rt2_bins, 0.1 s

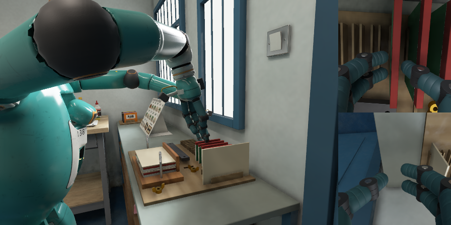R 494 -244 264, 26 0 -96, -4 100 -1, 15, tips 0 -17 145, 12 16 147, -12 16 147. L 671 108 108, 28 -3 -96, 5 -100 4, 15, tips 0 16 145, 12 -16 147, -12 -16 147. Base. Camera 285 -734 392, 24 96 -15, 97 -25 -4

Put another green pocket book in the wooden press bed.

0 128 128 128 128 128 128 223 128 128 128 128 128 128 128 128 128 128 128 128 128 128 128 244 128 128 128 128 128 128 128 128 128 128 128 128
